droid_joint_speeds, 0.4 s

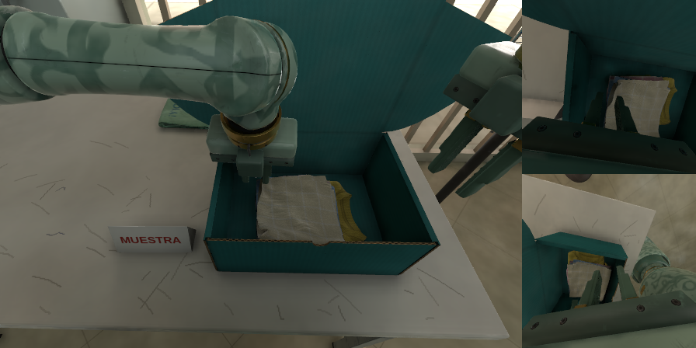R joints 138 59 -96 128 -98 115 98, 393 -220 202, -3 8 -100, -91 -41 0, 28. L joints 115 16 -91 110 120 -106 123, 476 9 99, 20 -2 -98, -9 -100 0, 22. Torso joints 186. Base. Head 0 50. Camera 215 0 413, 64 0 -77, 0 -100 0

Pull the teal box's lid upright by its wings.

[0.00, 0.00, 0.00, 0.00, 0.00, 0.00, 0.00, 0.75, 0.14, 0.07, 0.17, 0.03, 0.29, -0.18, -0.28, 0.77, 0.000, 0.000, 0.000, 0.000, 0.00, 0.00]
